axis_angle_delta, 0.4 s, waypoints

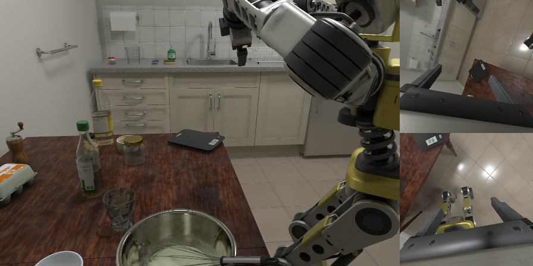R 275 -165 1117, 0 0 -100, 0 -100 0, 110. L 346 185 1208, 36 -77 -52, -43 36 -83, 110. Camera -11 911 1261, 51 -77 -38, -83 -56 1

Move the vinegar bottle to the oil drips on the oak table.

right position: 0.0 0.0 0.0
left position: 13.1 9.1 0.0; rotation: -0.81 0.08 0.58 48.5
